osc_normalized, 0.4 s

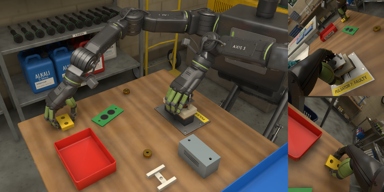R 687 -361 817, 1 0 -100, 97 -25 1, 38, tips 16 18 125, 24 71 125, 7 71 126, -10 43 56, -22 42 51. L 399 -90 862, -1 0 -100, -97 24 1, 71, tips 15 -3 124, 21 -89 125, 4 -89 125, -12 -89 122, -27 -90 109. Base. Camera 1013 278 1416, -61 -52 -60, -65 76 0

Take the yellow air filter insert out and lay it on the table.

[0.001, -0.001, 0.004, 0.000, 0.000, 0.000, -0.14, -0.002, -0.089, 0.001, 0.000, 0.079, 0.001, 0.001, 0.092, 0.002, 0.001, -0.007, 0.019, 0.004, -0.006, 0.025, 0.002, 0.000, 0.008, 0.000, 0.000, 0.000, -0.22, 0.001, -0.022, 0.000, 0.000, 0.037, 0.000, 0.000, 0.037, 0.000, 0.000, 0.037, 0.000, 0.000, 0.022, -0.004, 0.000, 0.000, 0.000]
